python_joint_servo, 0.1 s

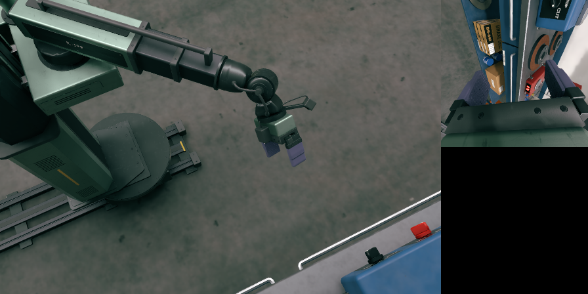R joints 45 83 73 -39 -57 -46, 444 -533 1056, 1 -76 -65, 21 -64 74, 94. Torso joints 706. Base. Camera 177 -768 1968, 14 33 -94, 91 -42 -2
arm.servo_j([0.789, 0.083, 0.073, -0.677, -0.992, -0.802])
arm.gripper.move(0.094)
torso.move(0.706)
base.move(0.000, 0.000, 0.000)

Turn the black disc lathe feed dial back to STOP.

arm.servo_j([0.786, 0.082, 0.073, -0.697, -0.984, -0.790])
torso.move(0.678)
